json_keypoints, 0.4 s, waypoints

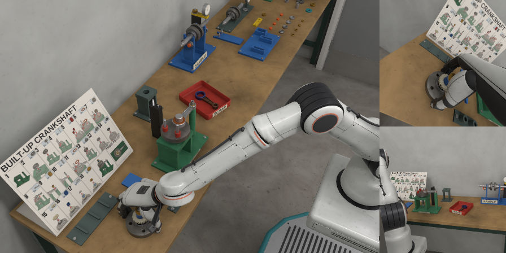R 665 415 26, -1 0 -100, 100 -1 -1, 104, tips 21 6 178, 33 131 179, 9 130 178, -14 58 89, -30 56 80. Base. Camera 234 864 1111, 33 -60 -73, -87 -49 0
{"arm": {"points": [666.0, 414.7, 146.0, 603.3, 415.2, 26.5, 726.9, 413.9, 25.6], "thumb": [21.0, 5.6, 178.1], "index": [33.2, 131.2, 179.3], "middle": [8.9, 129.8, 177.7], "ring": [-13.8, 57.6, 89.5], "little": [-30.0, 56.3, 80.3]}, "base": [0.0, 0.0, 0.000]}

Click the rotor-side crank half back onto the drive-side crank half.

{"arm": {"points": [666.0, 414.6, 141.3, 594.3, 415.4, 21.5, 737.3, 413.9, 21.2], "thumb": [21.2, -6.1, 176.5], "index": [33.4, 138.1, 178.0], "middle": [9.0, 137.4, 177.8], "ring": [-13.8, 57.1, 94.2], "little": [-30.3, 55.8, 84.8]}, "base": [0.1, 0.0, 0.000]}
